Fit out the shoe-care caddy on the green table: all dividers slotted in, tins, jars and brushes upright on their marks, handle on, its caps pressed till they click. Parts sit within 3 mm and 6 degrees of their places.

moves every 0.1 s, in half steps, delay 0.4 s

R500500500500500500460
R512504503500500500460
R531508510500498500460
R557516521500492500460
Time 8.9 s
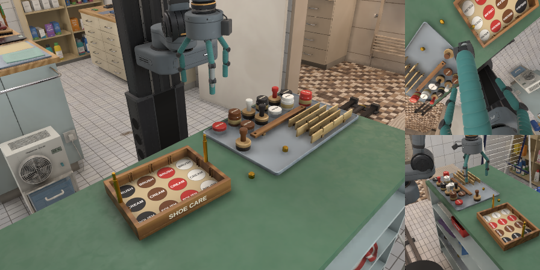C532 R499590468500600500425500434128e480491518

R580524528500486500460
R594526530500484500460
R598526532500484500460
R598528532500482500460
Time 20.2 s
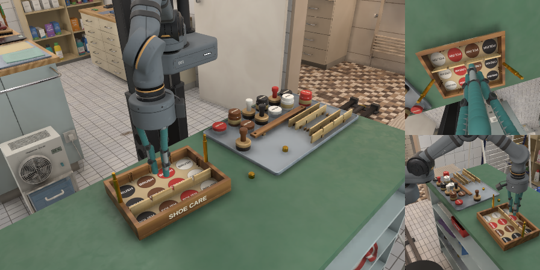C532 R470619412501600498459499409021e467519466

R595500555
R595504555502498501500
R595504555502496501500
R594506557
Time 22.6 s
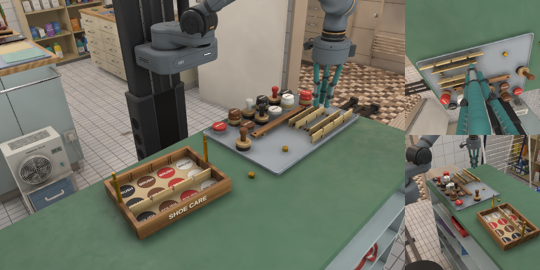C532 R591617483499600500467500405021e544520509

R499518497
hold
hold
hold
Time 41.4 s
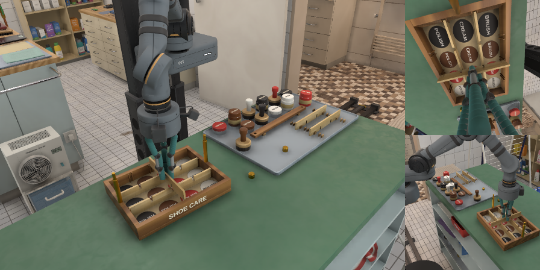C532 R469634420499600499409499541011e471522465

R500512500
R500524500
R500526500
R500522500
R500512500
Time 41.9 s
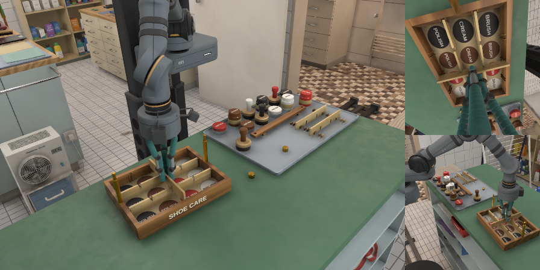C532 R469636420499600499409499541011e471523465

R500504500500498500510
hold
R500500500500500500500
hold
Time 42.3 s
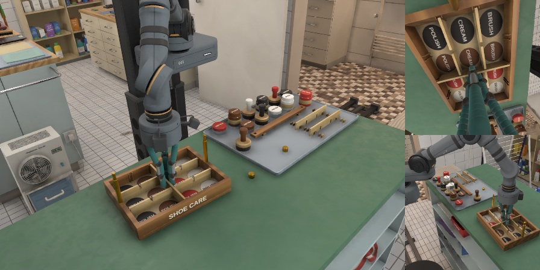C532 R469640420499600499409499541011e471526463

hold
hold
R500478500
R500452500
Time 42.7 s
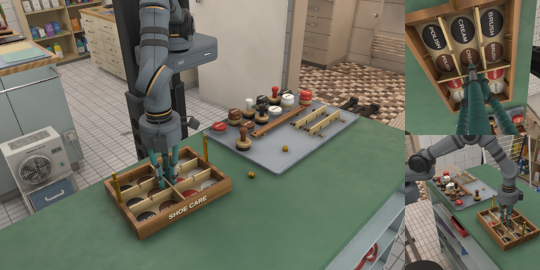C532 R469641420499600500409499540021e471526463

R500422500
R504404502
R519400511500496500500
R540408524502492501500
R564430538502482501500
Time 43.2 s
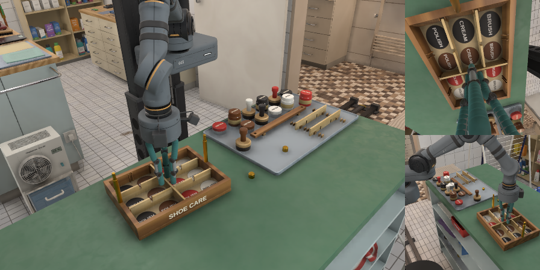C532 R469635420499600499408499540021e471523465

R584454547502470501500
R594474555502464501500
R595488555503464499500
R595498555503464499500
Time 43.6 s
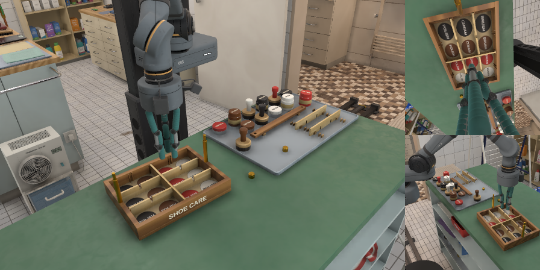C532 R473614423499600499407499538021e474511475

R595502555503464499500
R595504555502464501500
R596504558502464501500
R594504557501464498500
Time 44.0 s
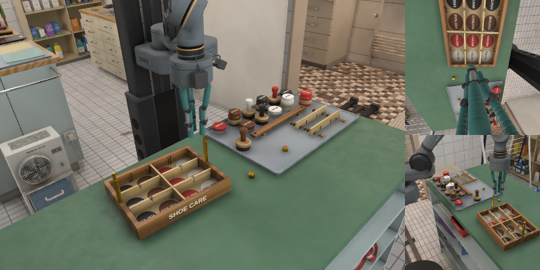C532 R493607434499600499401499514021e485504485

R594504557501464498500
R594504555501464498500
R595504555503464499500
R595506555502464501500
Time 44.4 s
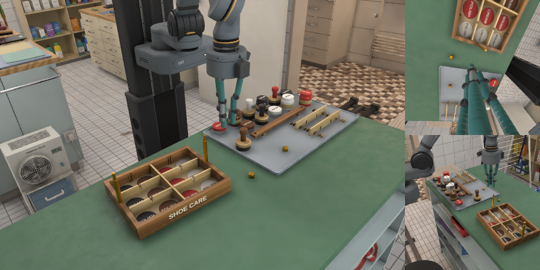C532 R514608446498600499401498486021e496502492

R595506555500464500500
R595504555501464498500
R595504555501464498500
R594504555501464498500
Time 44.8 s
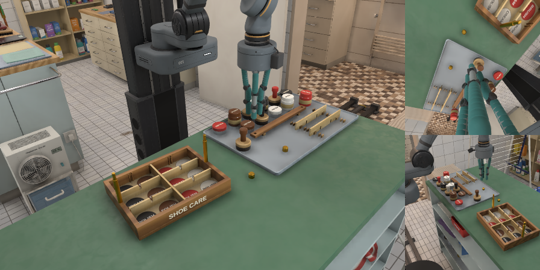C532 R535609459499600500409499459021e508502499

R595504555501464498500
R595506555501464498500
R594510555501464498500
R594516555501464498500
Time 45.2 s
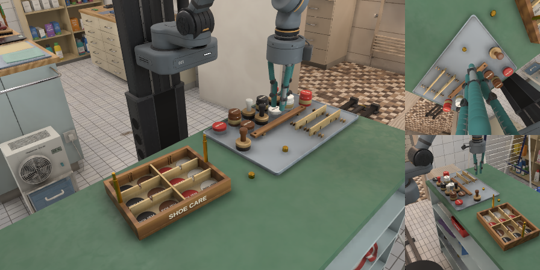C532 R556610471499600500423499436021e520504505

R592524554499466497500
R586540551499468497500
R578554545501472498500
R555566529501482498500
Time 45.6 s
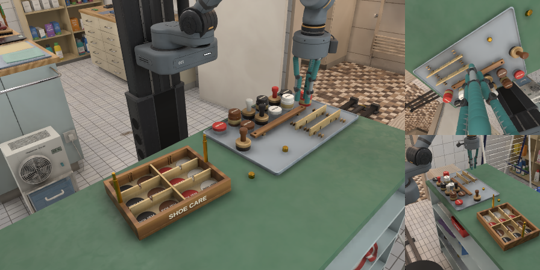C532 R576612484499600500444500417021e533509511

R531570515
R513556506
R503536499
R498518499
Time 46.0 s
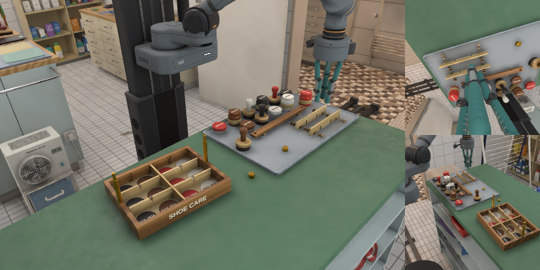C532 R595620495499600500466500406021e548520516

hold
hold
hold
hold
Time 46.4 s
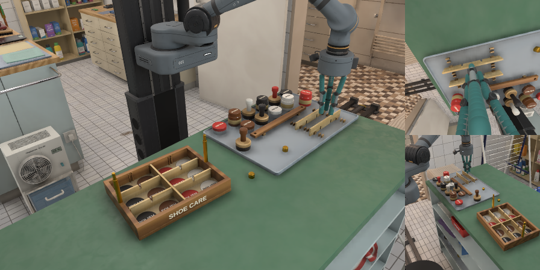C532 R600633498499600500469500405021e553528516

R501512498
R501524498
R501530498
R500528500
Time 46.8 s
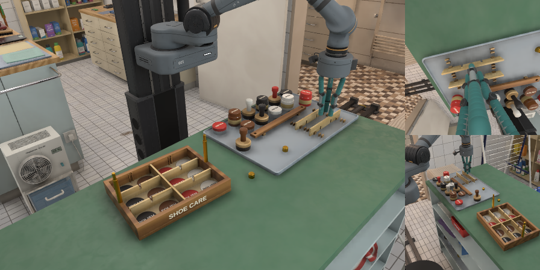C532 R600633498500600500468500405021e553527516

R500522500
R500514500500500500488
R501506498
R501502498
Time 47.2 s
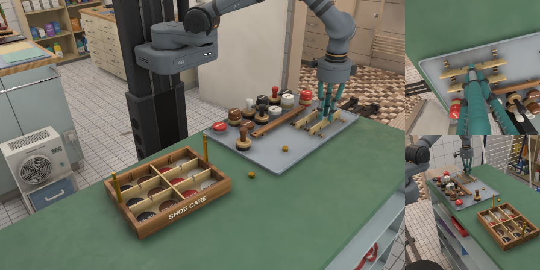C532 R600638497500600500468500405021e555530515

hold
hold
hold
R500500500500500500497
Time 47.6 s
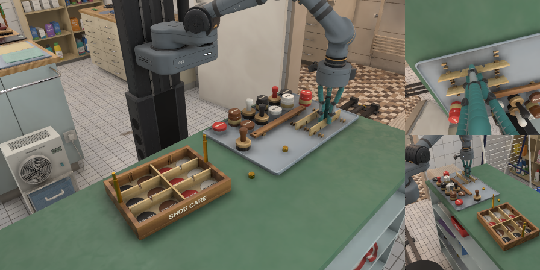C532 R600640497500600500468500405012e555532515

hold
hold
R498478499
R494454495500502500500
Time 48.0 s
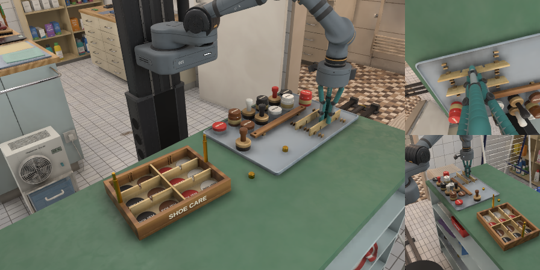C532 R600640497500600500468500405011e555532515

R474436485500506500500
R451428474500514500500
R431436460500524500500
R416454453500534500500
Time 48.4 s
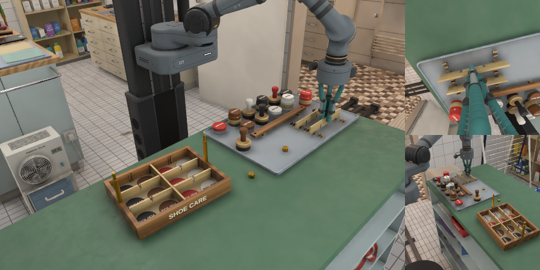C532 R599636497500600500468500405010e554529515

R413468451501538503500
R411476450501538503500
R411480450501538503500
R412482448499538502500
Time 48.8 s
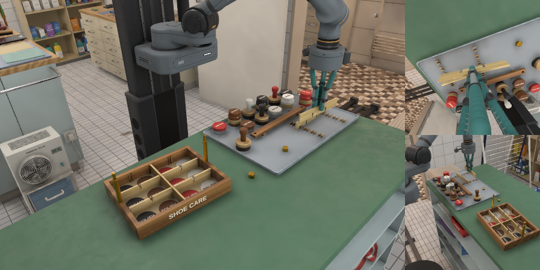C532 R588623490501600500456500410010e545518513

R413482451500538500500
R413480451502536501500
R411480450501536503500
R411482450501538503500
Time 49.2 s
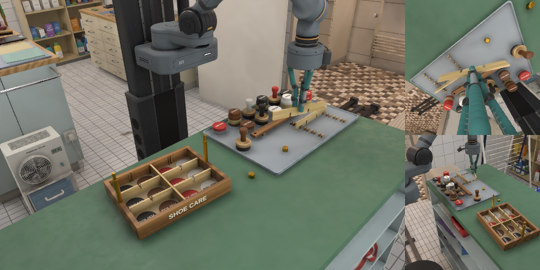C532 R566617477500600500429500430010e528508506

R413482451499538502500
R414480449499538502500
R413480451500538500500
R411480450500538500500
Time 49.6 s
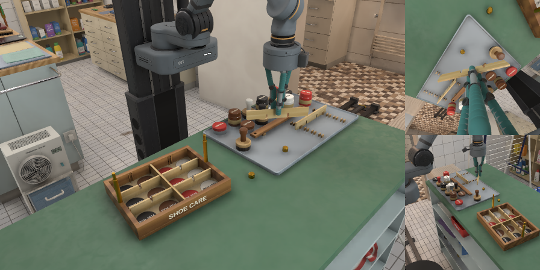C532 R549614468500600500414500449010e518504502

R411482450501536503500
R414482449501536503500
R414482449500538500500
R414484449500538500500
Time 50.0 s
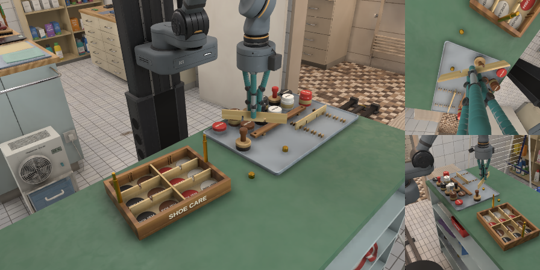C532 R529609457501600500403501477010e506501498

R411488450499536502500
R414496449499536502500
R414508449499538502500
R416526453500536500500
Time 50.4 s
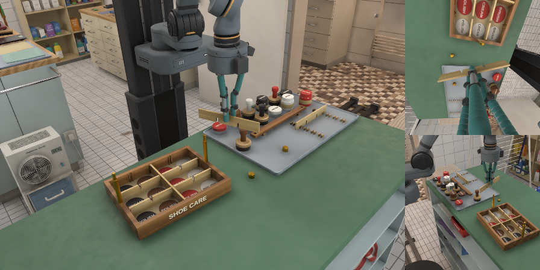C532 R508605444501600500400501509010e492501492

R434556461500524500500
R457582474497510501500
R481588489497502501500
R496578498
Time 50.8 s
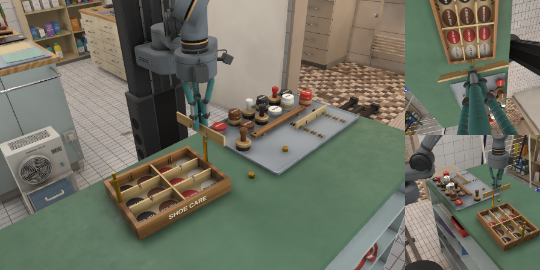C532 R489607433500600501407500536010e482504484

R502558501
R502538501
R502516501
R502504501
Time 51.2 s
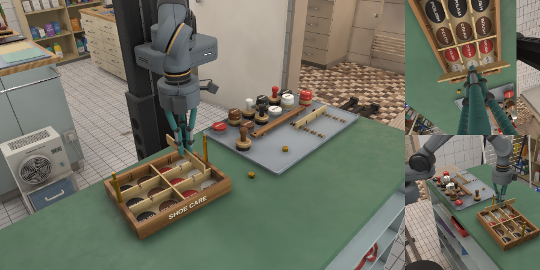C532 R482623429500600501409500541010e479511476

hold
hold
hold
hold
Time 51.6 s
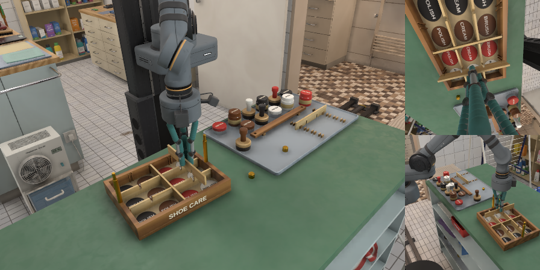C532 R483630429500600500409500540010e480515472

hold
R500504500499500502500
R499510502
R499514502499500502500
R500516500
R500516500
R500514500
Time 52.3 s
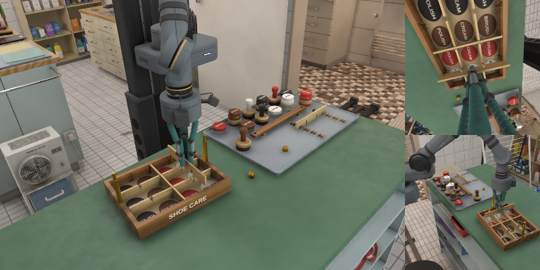C532 R483630429500600499409500540010e480515472

R500508500
R500504500
hold
hold
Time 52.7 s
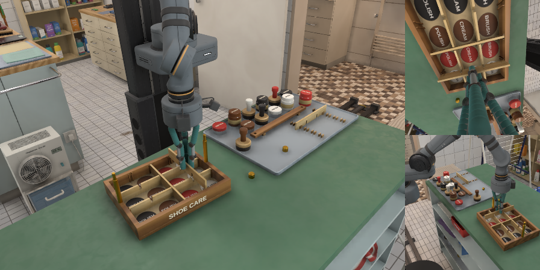C532 R483633430499600499409499540010e480517471

R500512500
R500524500
R500526500
R500522500
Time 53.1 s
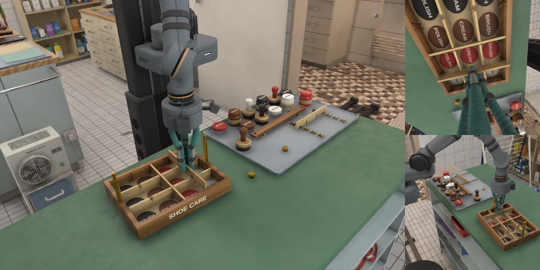C532 R483635430499600499409499540010e480517470

hold
R500502500500500500511
hold
hold
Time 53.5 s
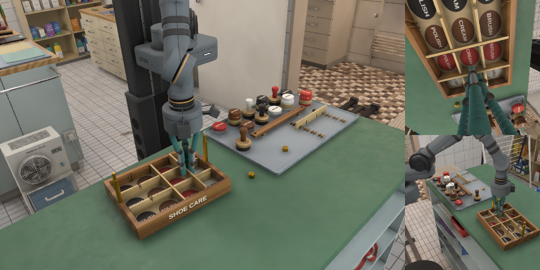C532 R483639430499600499409499540010e481520468

hold
hold
hold
R500480500
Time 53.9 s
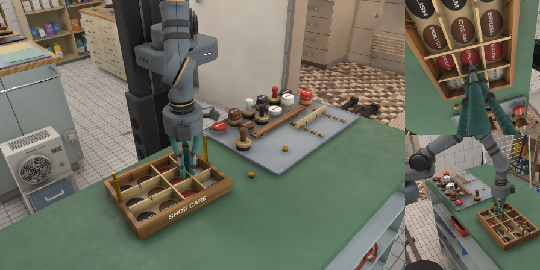C532 R483640430499600499409499540018e481521468

R500456500
R500426500
R502406501
R510400507
R522404515502498501500
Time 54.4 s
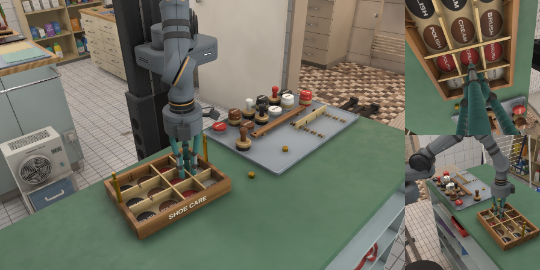C532 R483638430499600499409499540021e481520468

R545422531502486501500
R566444548502472501500
R577468557502466501500
R581484557503464499500
